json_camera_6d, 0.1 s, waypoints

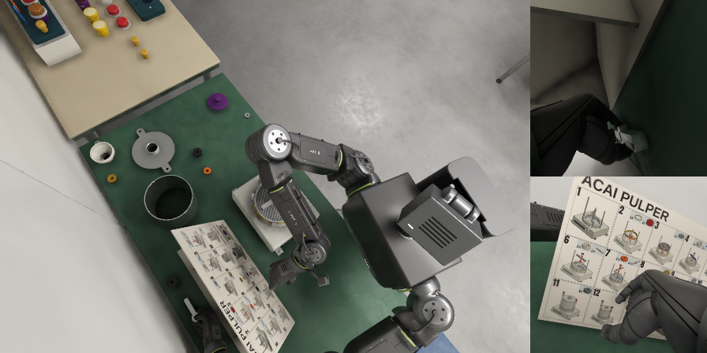R 49 327 900, 2 62 79, -95 26 -17, 22, tips 13 15 104, 12 63 105, 5 37 62, -8 34 55, -18 32 50. L -216 455 961, -80 -3 60, -28 90 -33, 12, tips 12 -23 104, 13 -58 105, 5 -37 57, -8 -33 52, -18 -33 46. Base. Camera 1844, 7 -36 -93
{"right": {"position": [0.049, 0.327, 0.900], "rotation": [0.309, 0.745, -0.592, -0.951, 0.256, -0.175], "gripper": 0.022, "thumb": [0.013, 0.015, 0.104], "index": [0.012, 0.063, 0.105], "middle": [0.005, 0.037, 0.062], "ring": [-0.008, 0.034, 0.055], "little": [-0.018, 0.032, 0.050]}, "left": {"position": [-0.216, 0.455, 0.961], "rotation": [0.528, 0.434, 0.730, -0.278, 0.900, -0.335], "gripper": 0.012, "thumb": [0.012, -0.023, 0.104], "index": [0.013, -0.058, 0.105], "middle": [0.005, -0.037, 0.057], "ring": [-0.008, -0.033, 0.052], "little": [-0.018, -0.033, 0.046]}, "base": [0.000, 0.000, 0.000]}

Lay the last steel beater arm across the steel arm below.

{"right": {"position": [0.049, 0.328, 0.900], "rotation": [0.307, 0.747, -0.590, -0.952, 0.253, -0.174], "gripper": 0.022, "thumb": [0.013, 0.016, 0.104], "index": [0.012, 0.062, 0.105], "middle": [0.006, 0.037, 0.063], "ring": [-0.008, 0.034, 0.055], "little": [-0.018, 0.033, 0.050]}, "left": {"position": [-0.211, 0.455, 0.945], "rotation": [0.532, 0.425, 0.733, -0.267, 0.905, -0.331], "gripper": 0.000, "thumb": [0.013, -0.031, 0.102], "index": [0.014, -0.049, 0.103], "middle": [0.005, -0.037, 0.054], "ring": [-0.008, -0.034, 0.050], "little": [-0.017, -0.033, 0.045]}, "base": [0.000, 0.000, 0.000]}
